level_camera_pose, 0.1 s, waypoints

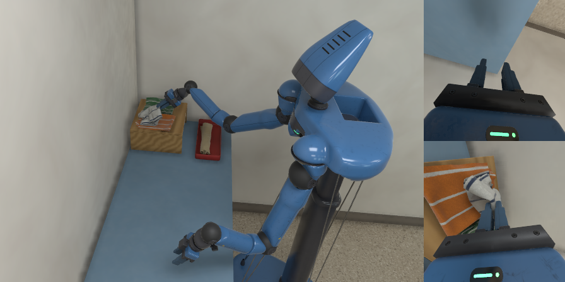R -203 1153 1881, -77 64 2, -64 -77 1, 10. L -29 1260 937, -53 84 13, -3 14 -99, 35. Base. Camera 2245, 5 59 81, 100 -9 0
R449788720423564502436423501010 L493815484447584513497514401035 B500500500

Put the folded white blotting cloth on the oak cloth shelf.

R453793720425566502434425502007 L493815484448584513497514401035
